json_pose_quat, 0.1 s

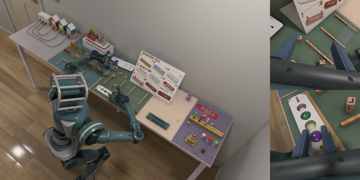R 412 66 29, 2 84 -55, 100 -3 0, 25. L 537 173 186, 61 -54 -58, -66 -75 0, 70. Base. Camera -270 -874 1518, 45 44 -77, 76 -64 8
{"right": {"position": [0.412, 0.066, 0.029], "rotation": [0.333, -0.632, -0.611, -0.342], "gripper": 0.025}, "left": {"position": [0.537, 0.173, 0.186], "rotation": [0.163, 0.830, -0.315, 0.431], "gripper": 0.070}, "base": [0.000, 0.000, 0.000]}

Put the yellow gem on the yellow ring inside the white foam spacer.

{"right": {"position": [0.414, 0.064, 0.045], "gripper": 0.030}}
